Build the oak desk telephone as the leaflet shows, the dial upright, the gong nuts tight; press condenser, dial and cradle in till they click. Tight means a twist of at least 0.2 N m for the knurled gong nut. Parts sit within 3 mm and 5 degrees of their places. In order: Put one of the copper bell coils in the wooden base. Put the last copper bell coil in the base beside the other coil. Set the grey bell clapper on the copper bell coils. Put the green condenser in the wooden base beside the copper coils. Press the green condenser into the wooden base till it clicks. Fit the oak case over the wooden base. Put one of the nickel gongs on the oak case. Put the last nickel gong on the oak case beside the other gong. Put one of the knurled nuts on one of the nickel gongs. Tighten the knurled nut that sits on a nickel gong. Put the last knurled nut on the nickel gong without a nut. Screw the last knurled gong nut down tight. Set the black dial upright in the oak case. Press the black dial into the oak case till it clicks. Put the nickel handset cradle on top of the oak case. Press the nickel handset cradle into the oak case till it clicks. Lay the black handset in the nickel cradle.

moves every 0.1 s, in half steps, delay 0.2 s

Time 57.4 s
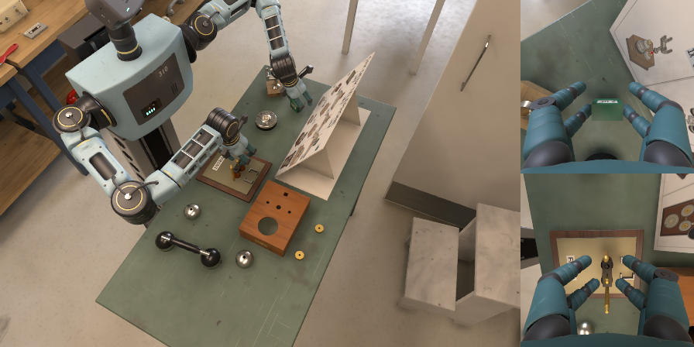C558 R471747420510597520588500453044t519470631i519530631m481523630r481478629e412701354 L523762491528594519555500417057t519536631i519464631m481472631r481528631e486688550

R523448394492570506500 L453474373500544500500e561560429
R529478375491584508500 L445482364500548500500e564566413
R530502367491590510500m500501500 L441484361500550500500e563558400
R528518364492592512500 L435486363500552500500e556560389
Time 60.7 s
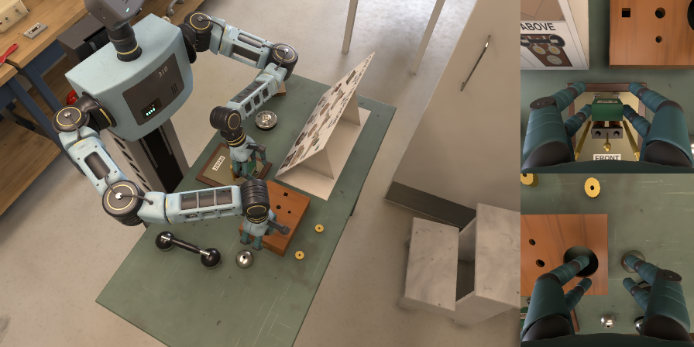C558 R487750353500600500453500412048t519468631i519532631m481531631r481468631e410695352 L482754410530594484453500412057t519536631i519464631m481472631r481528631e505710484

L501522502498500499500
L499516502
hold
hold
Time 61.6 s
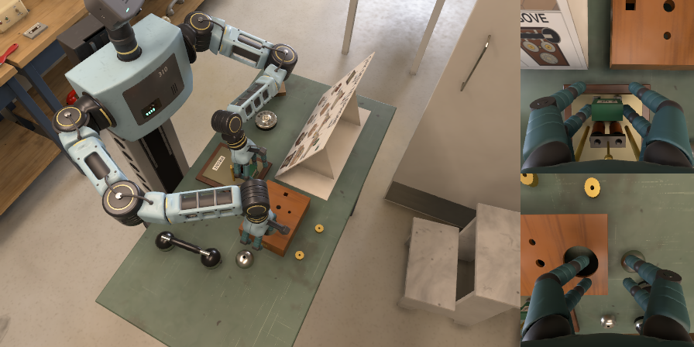C558 R487750353500600500453500412048t519468631i519532631m481531631r481468631e410696352 L483758410531594483454499411057t519536631i519464631m481472631r481528631e505711485

R499548502 Lt500499500i500501500
R499556502 Lt500499500i500501500
R498556501 Lt500499500i500501500
R498548501 L499488502
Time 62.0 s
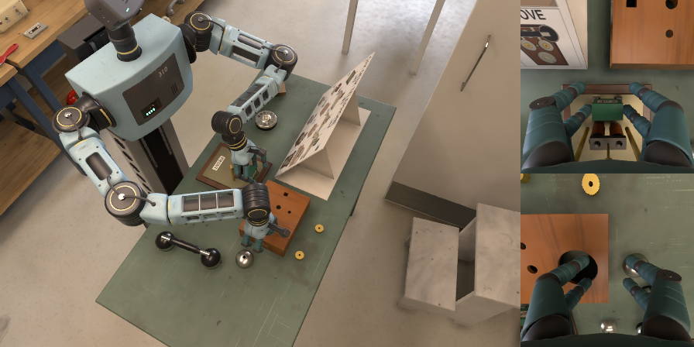C558 R488755353500600500453500412048t519468631i519532631m481531631r481468631e411697353 L483759410531594483454499411057t519537631i519463631m481470631r481530631e505712485

R498536501 L501474504
L505450512
L508438521
R498502501 L516454536501500498500
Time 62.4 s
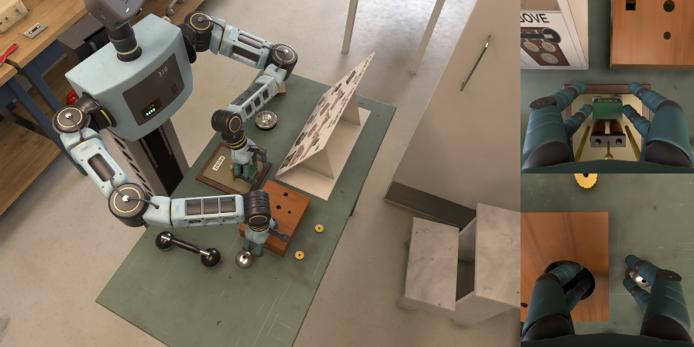C558 R488763353500600500453500412048t519468631i519532631m481531631r481468631e411701353 L483757411531594483454499411056t519536631i519464631m481470631r481530631e505711485

L522484546m500494500r500505500
L520512539
L513526527501498498500
L505530512
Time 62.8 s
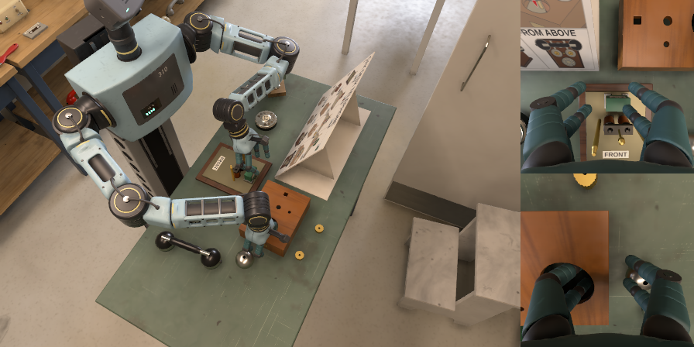C558 R487764353500600500453500412048t519468631i519532631m481531631r481468631e411702354 L486751416531593483453499412056t519536631i519464631m481468631r481532631e507708489

L501532504
L499530502
L499534504r500502501
L499534502r500502502
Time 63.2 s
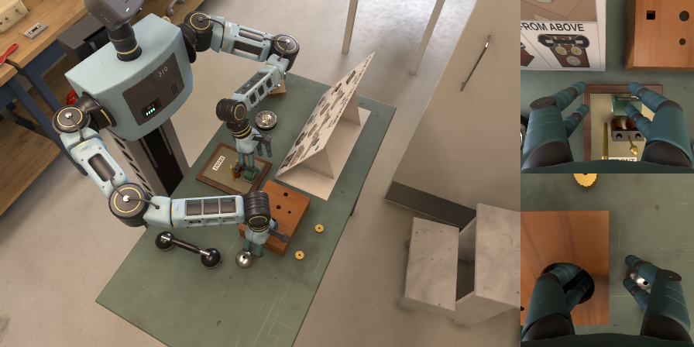C558 R487764353500600500453500412048t519468631i519532631m481531631r481468631e411701354 L487754418532593482454499411056t519536631i519464631m481465631r481535629e507709494

L499536504r500503503
Lr500503504
L501500498500500500500
Lr500504505
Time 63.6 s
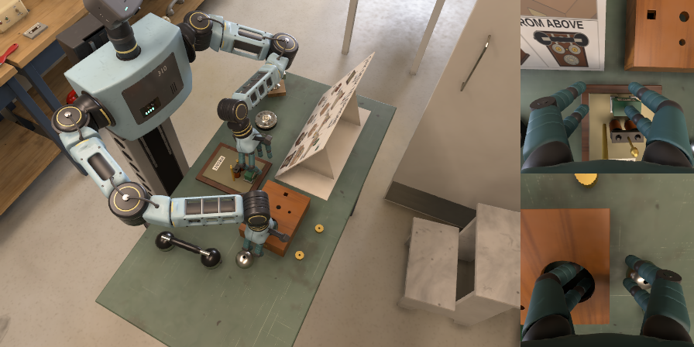C558 R487764353500600500453500412048t519468631i519532631m481531631r481468631e411702354 L487755418530593480455496411056t519536631i519464631m481465631r481534628e507710495

L501500498r500505505
hold
Lr500506502
Lr500507501
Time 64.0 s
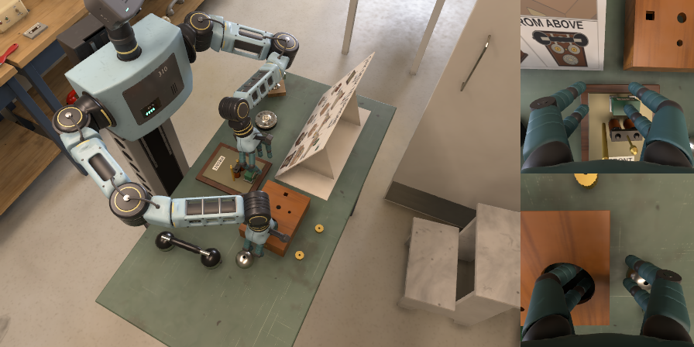C558 R488764353500600500453500412048t519468631i519532631m481531631r481468631e411702354 L487754418529593479454494411056t519536631i519464631m481465631r481533632e507710496

L500504500
L500502500
Lr500508500
L498498499
L498498501
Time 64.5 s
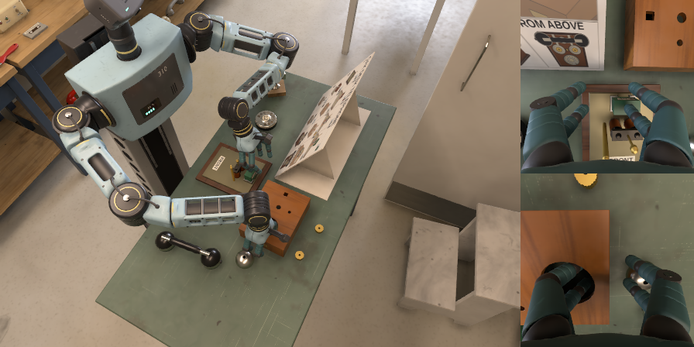C558 R487764353500600500453500412048t519468631i519532631m481531631r481468631e411702354 L487754418529593479454495411056t519536631i519464631m481465631r481534632e507709496

Rt500505500i500495500m500496500r500505500
hold
Rt500505500i500495500m500496501r500505500 Lr500497499
Rt500506500i500494500m500496501r500505500 Lr500495499
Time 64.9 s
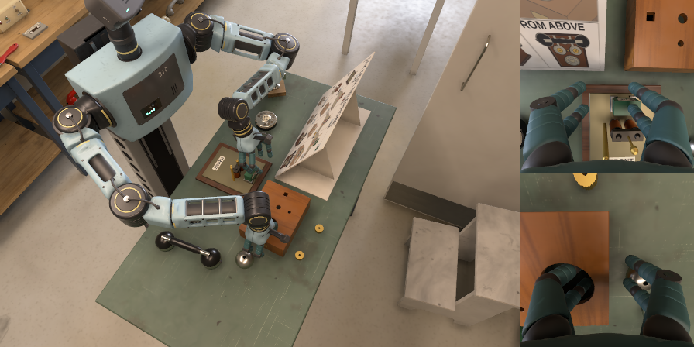C558 R488764353500600500453500412044t519470631i519530631m481530631r481470631e411702354 L487754418530593480455496411056t519536631i519464631m481465631r481541632e507709496

R498500501t500506500i500494500m500495500r500505500
Rt500506500i500494500m500494500r500505500
Rt500506500i500494500m500494500r500505500
Rt500506500i500494500m500495500r500505500
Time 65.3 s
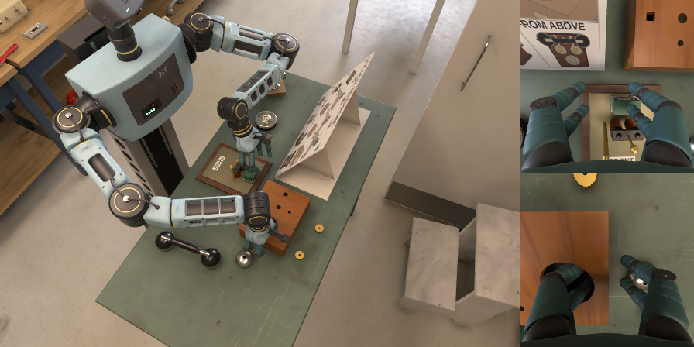C558 R488764353500600500453500412032t519477631i519525631m481526631r481475631e411702354 L487754418530593480455496411056t519536631i519464631m481465631r481537632e507709496

Rt500506500i500494500m500494500r500505500
Rt500506500i500494500m500494500r500505500
Rt500506500i500494500m500494500r500505500
Rt500506500i500494500m500494500r500505500
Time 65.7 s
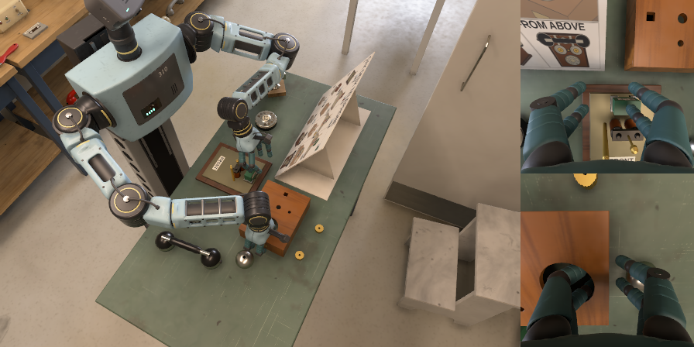C558 R488764353500600500453500412018t519484631i519518631m481520631r481481631e411702354 L487754418530593480455496411056t519536631i519464631m481465631r481536631e507709495

Rt500506500i500494500m500494500r500505500
Rt500501500i500494500m500494500r500505500
Ri500494500m500494500r500505500
Ri500499499m500494500r500505500
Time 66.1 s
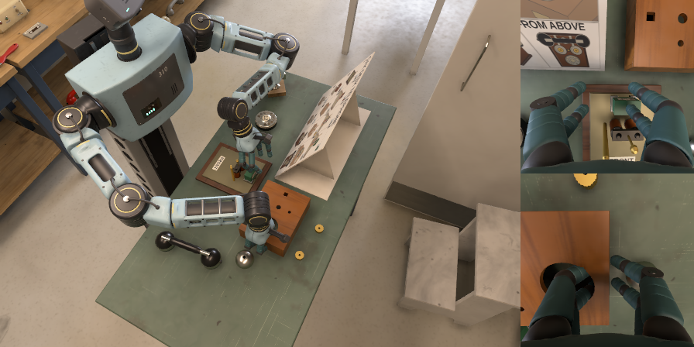C558 R488764353500600500453500412005t519490632i519511631m481513631r481486631e411702354 L487754418530593480455496411056t519536631i519464631m481465631r481536631e507709496

Rm500499499r500503500
Rt500519491i500474485m500476486r500525486
Rt500532478i500456464m500458464r500542465
Rt500538468i500451446m500452446r500548447
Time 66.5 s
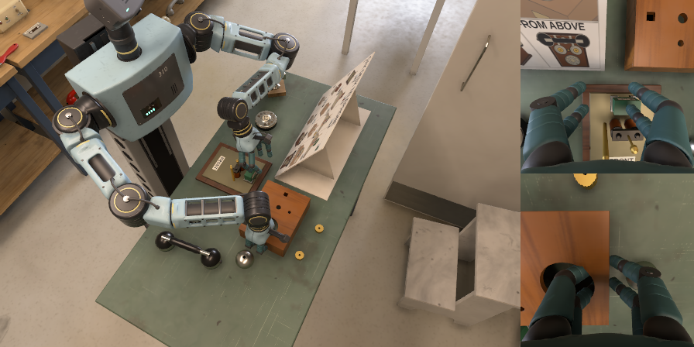C558 R488764353500600500453500412001t519491631i519508631m481508631r481491631e411702354 L487754418530593480455496411056t519536631i519464631m481465631r481536631e507709496

Rt500537469 L498498501
Rt500536470m500453447r500546449 L498496501505500497500
L498490501510502495500
L498480501
R498494501 L500466506
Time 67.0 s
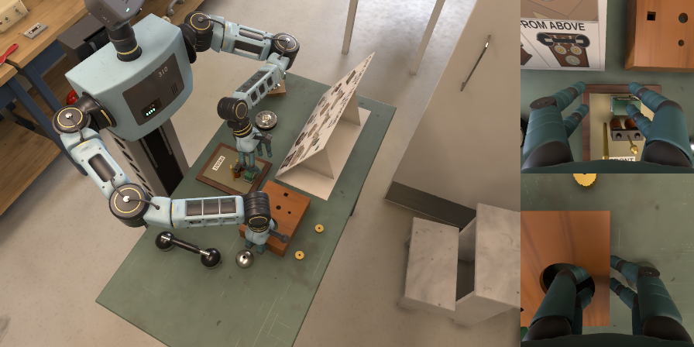C558 R487764353500600500453500412000t519493630i519507631m481507631r481492630e411702354 L487754418531593481455496411056t519536631i519464631m481465631r481536631e507709495

R498480501 L511446520501500496500
R498458501 L524430539
R497428503 L540422560499500496500
R496400507500502500500 L552420578497500495500
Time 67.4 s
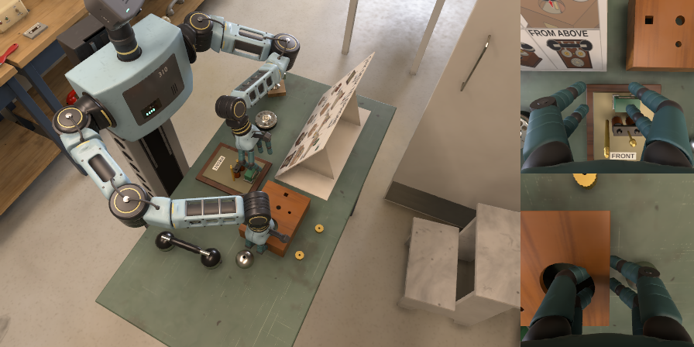C558 R488763353500600500453500412000t519493630i519507631m481507630r481492630e411701353 L488748419533593484454501411056t519536631i519464631m481465631r481536631e508706495

R492382514500506500500 L561422589
R485372523502512499500 L564422592497498495500
R476376539502522499500 L564424592497498495500
R467384555502532499500 L563428590498498493500
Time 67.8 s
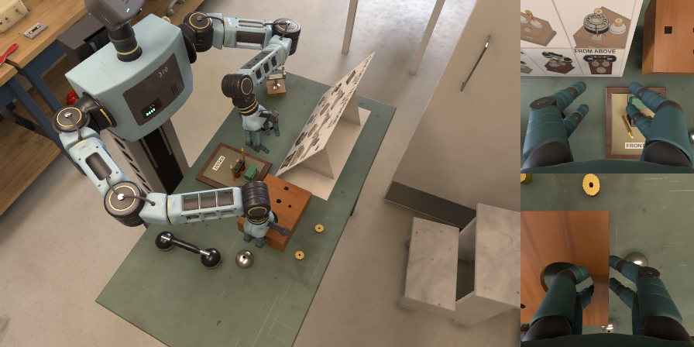C558 R487751353500600499452499412000t519493630i519507630m481507630r481492630e410696352 L495737429534592482454500411056t519536631i519464631m481465631r481536631e509701506

R458402571502540499500 L557436582
R451418581504548499500 L548450571
R446440588504550499500 L533476550501500496500
R446456590504554499500e481482488 L518500530
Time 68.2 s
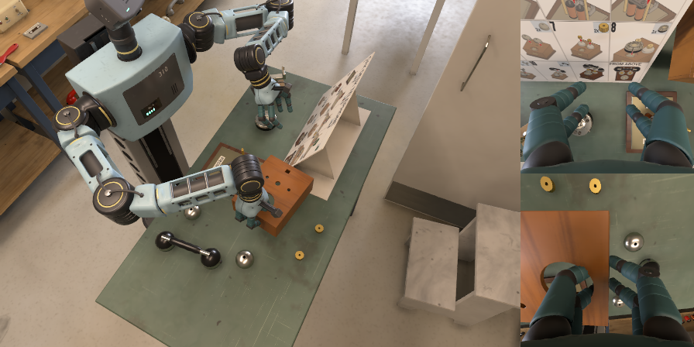C558 R483732361500600499440500420000t519493630i519507630m481507630r481492630e408689350 L505726443537591481454500411056t519536631i519464631m481465631r481536631e504694525

R445470592504554499500e484476491 L506508514501500498500
R445480592502554499500e484480491 L500508506
R445490594502554499500t500536471i500452447r500546448e489486495
R445494594503554497500
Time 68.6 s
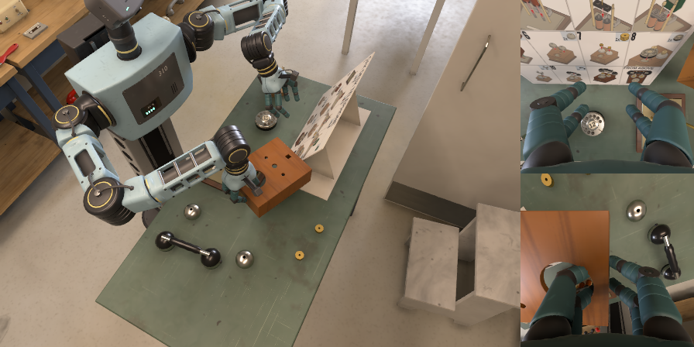C558 R474724376501600500418501443000t519493630i519507630m481507630r481492630e404684347 L510724450538591481454501411056t519536631i519464631m481465631r481536631e500691534

R445498594505554497500
R445500594505554497500
R445500594503554497500
R445500594503554497500
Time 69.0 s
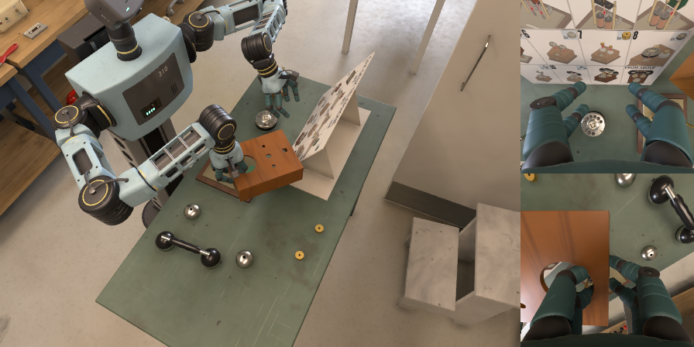C558 R467723389502600499406502465000t519493630i519507630m481507630r481492630e404683347 L510724450538591481454501411056t519536631i519464631m481465631r481536631e500691534

R445500594503554497500
R445502594503554497500
R445502594502554499500
R445502594501554498500
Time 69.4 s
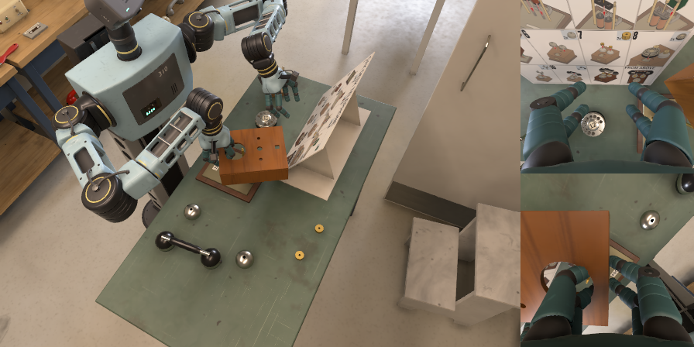C558 R459723404504600499400504494000t519493630i519507630m481507630r481492630e406682349 L510724450538591481454501411056t519536631i519464631m481465631r481536631e500691534

R445508594501554498500
R446520590501552496500
R451550579501546496500
R460576565501538498500
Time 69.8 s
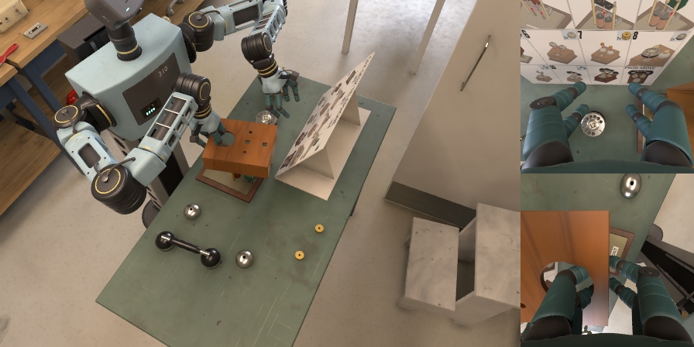C558 R451724418504600498403504523000t519493630i519507630m481507630r481492630e412680353 L510724450538591482455501411056t519536631i519464631m481465631r481536631e500691534

R472596544501524498500
R482600524
R491584510
R495562503501502498500
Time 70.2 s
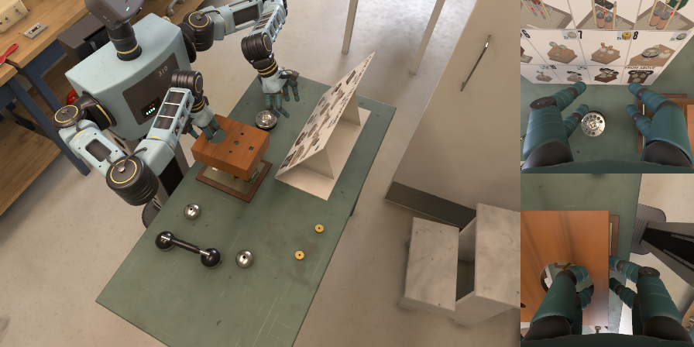C558 R444736430504600497411505545000t519493630i519507630m481507630r481492630e419684359 L510724450538591481455501411056t519536631i519464631m481465631r481536631e500691534

R496534501r500546446
hold
hold
hold
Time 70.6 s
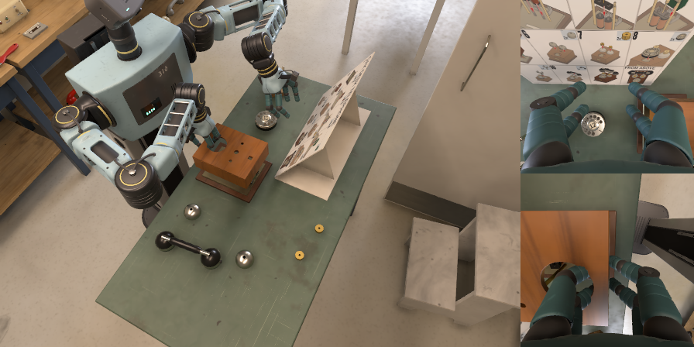C558 R444746431504600497411505546000t519493630i519507630m481507630r481492630e419688359 L510724450538591481454501411056t519536631i519464631m481465631r481536631e500691534

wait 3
L496498499
R497498497499500498500 L497498497
hold
hold
L496498499
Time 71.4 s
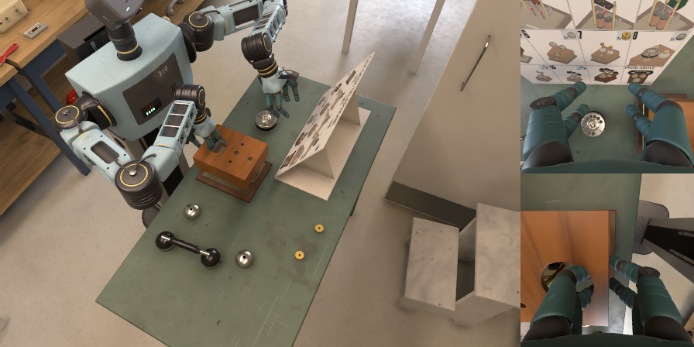C558 R444747431504600498411505546000t519493630i519507630m481507630r481492630e419688359 L510724450538591481454501411056t519536631i519464631m481465631r481536631e500692534

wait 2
R497506503
R496514505501498498500
R496522505
R497526503
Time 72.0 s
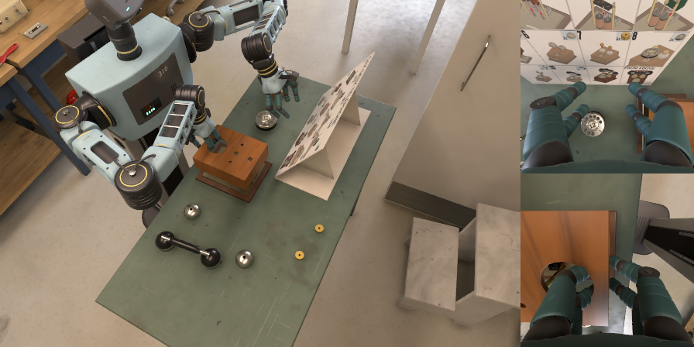C558 R444747430505600497411505546000t519493630i519507630m481507630r481492630e419688359 L510724450538591481455501411056t519536631i519464631m481465631r481536631e500692533

R498528501t500535472i500452448
R496532501
R498536501
R496542501
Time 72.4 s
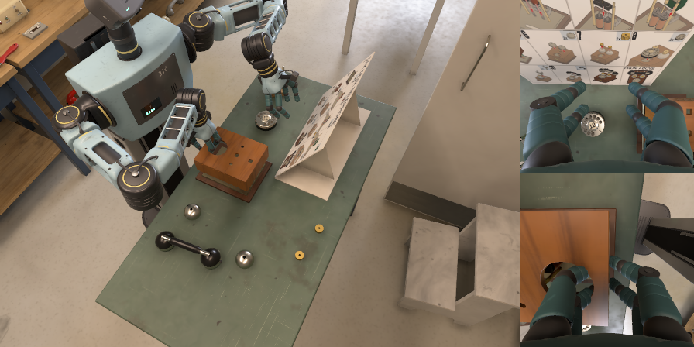C558 R444752431505600498411505545000t519493630i519507630m481507630r481492630e419690360 L510724450538591481454501411056t519536631i519464631m481465631r481536631e500692533

R498540501
R496538501
R493528504500498500500
hold
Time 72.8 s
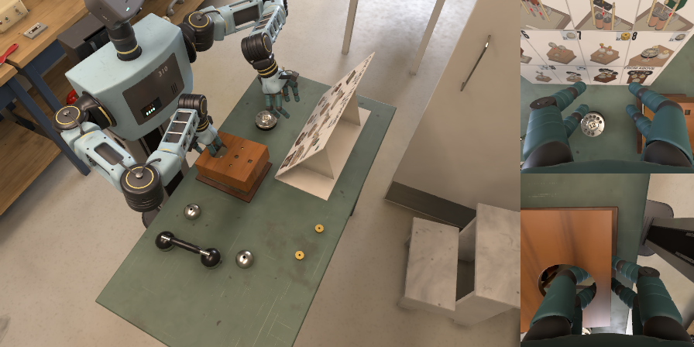C558 R444757431505600497411506546000t519493630i519507631m481507630r481492630e419692360 L510724450538591481454501411056t519536631i519464631m481465631r481536631e500692533

Rt500536470i500452446r500546449
hold
R485506508
hold
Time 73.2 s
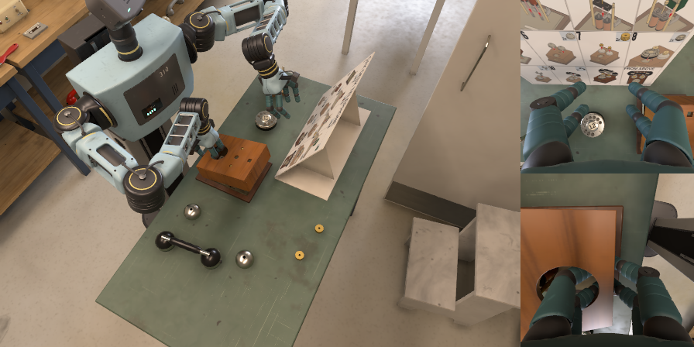C558 R445760430507600497411508545000t519493630i519507631m481507630r481492630e420693360 L510724450538591482454501411056t519536631i519464631m481465631r481536631e500691534

hold
R490496505
R493486502
R494480500
R494476500
R494474500
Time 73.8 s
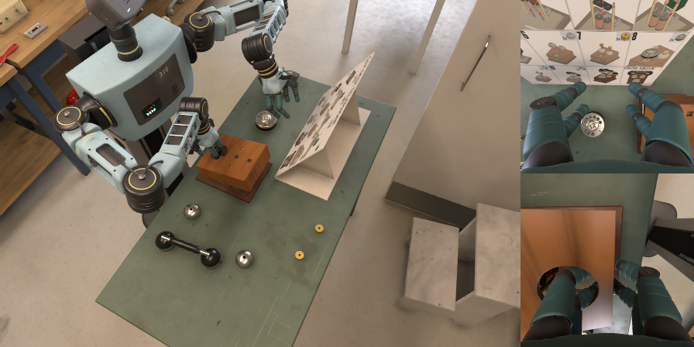C558 R445759430506600497411507545000t519493629i519507631m481507630r481493630e419693360 L510724450538591482454501411056t519536631i519464631m481465631r481536631e500691534

R494474500
R494476500
R493478502
R494482500
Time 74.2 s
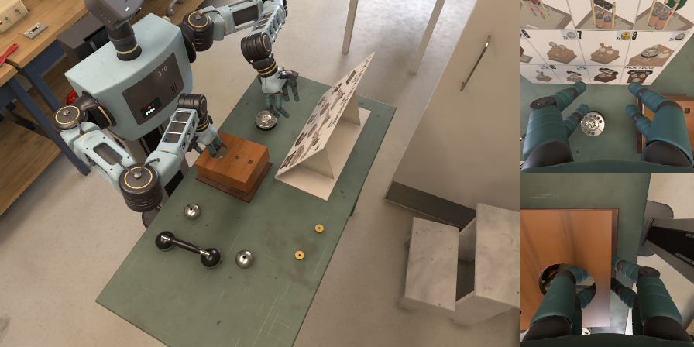C558 R444755431505600497411506545000t519493629i519507631m481507630r481492630e419692360 L510724450538591481455501411056t519536631i519464631m481465631r481536631e500692533

hold
hold
hold
hold
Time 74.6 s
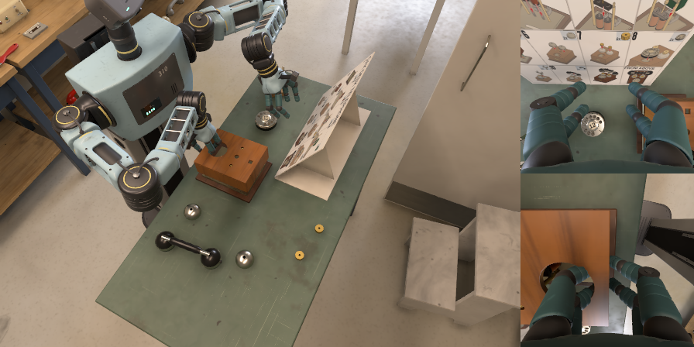C558 R444753431505600498411505545000t519493630i519507630m481507630r481492630e419691359 L510724450538591481455501411056t519536631i519464631m481465631r481536631e500692533

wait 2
R496496501500500500500
R496494501501500502500
hold
R498498499501500502500
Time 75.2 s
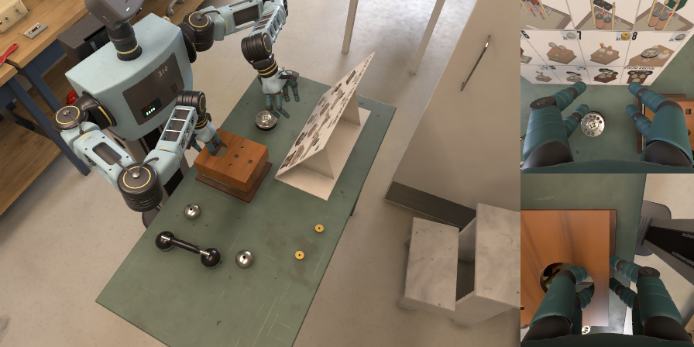C558 R443752431504600498411505545000t519493630i519507630m481507630r481492630e419691359 L510724450538591481455501411056t519536631i519464631m481465631r481536631e500692533

R498504499
R498508499
R496512499
R496514499
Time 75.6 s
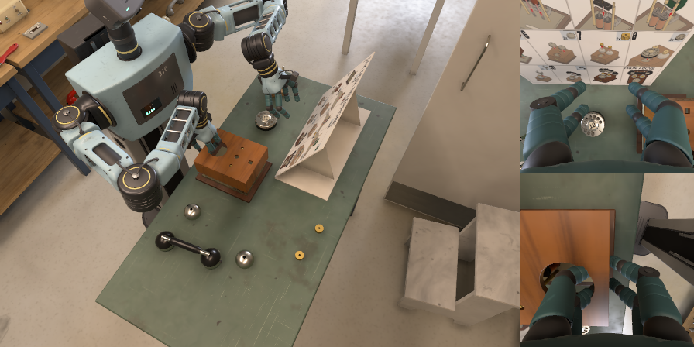C558 R443752431502600499411503545000t519493630i519507630m481507630r481492630e419691359 L510724450538591481455501411056t519536631i519464631m481465631r481536631e500692533

R496518499
R498524501
R498528501
R498528501
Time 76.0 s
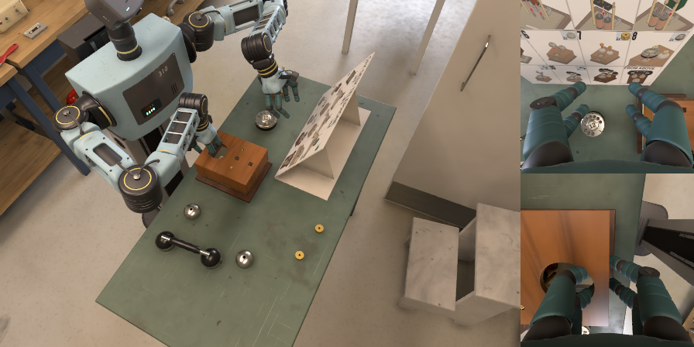C558 R443755431502600499411502545000t519493630i519507630m481507630r481492630e418693359 L510724450538591481455501411056t519536631i519464631m481465631r481536631e500692533

R498522499
R496516499
hold
R498504499
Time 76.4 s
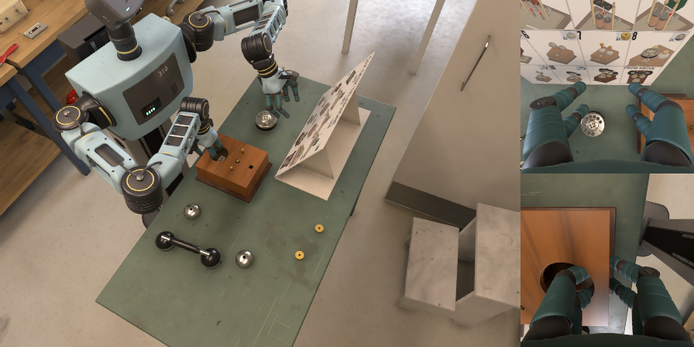C558 R443759431502600499411502545000t519493630i519507630m481507630r481492630e419694360 L510724450538591481454501411056t519536631i519464631m481465631r481536631e500692533

R498500499
hold
hold
R496498499500502500500t500529480i500458463m500459464r500540465 Lt500506500i500494500m500493500r500506500
